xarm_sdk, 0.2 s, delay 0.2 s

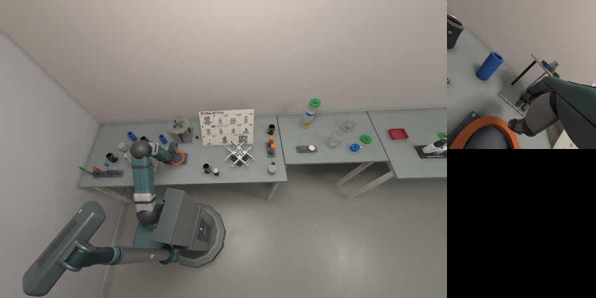R 165 -535 79, 5 -27 -96, 16 -95 28, 28, tips 15 25 125, 21 68 125, 4 68 125. Base. Camera -434 101 1380, 15 -46 -87, -98 -18 -7
arm.set_servo_cartesian([165.4, -535.5, 79.3, 163.9, -0.1, 9.5])
arm.set_gripper_position(251)
arm.move_thumb(15.2, 25.1, 124.6)
arm.move_index(21.0, 68.3, 125.5)
arm.move_middle(4.2, 68.5, 125.3)
base.move(0.0, 0.0, 0.0)

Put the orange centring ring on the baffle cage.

arm.set_servo_cartesian([162.7, -537.7, 41.4, 164.0, -0.1, 9.5])
arm.set_gripper_position(255)
arm.move_thumb(15.2, 25.7, 124.5)
arm.move_index(21.0, 69.0, 125.4)
arm.move_middle(4.1, 68.4, 125.3)
